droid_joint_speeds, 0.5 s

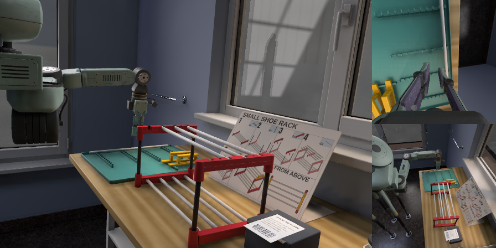R joints -80 104 86 89 83 96 -1, 680 340 916, 0 12 -99, 15 98 12, 20. Torso joints 615. Base. Camera 94 -875 1200, 57 81 -18, 82 -56 7

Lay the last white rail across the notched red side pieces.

[0.03, -0.12, 0.15, -0.19, 0.13, -0.12, -0.07, 0.84, 0.000, 0.000, 0.000, 0.000]
